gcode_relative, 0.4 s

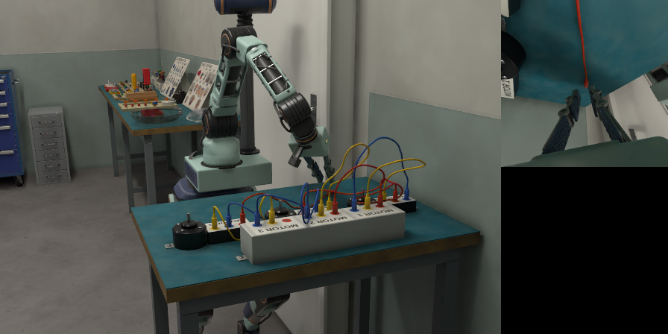R 464 190 895, -38 50 -78, -69 -71 -11, 22. Base. Camera 1827 -480 1333, -92 30 -26, 32 95 -2

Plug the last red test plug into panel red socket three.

G91 G1 X-2.9 Y2.4 Z-3.4 A1.0 B1.9 C-1.0 S22.2
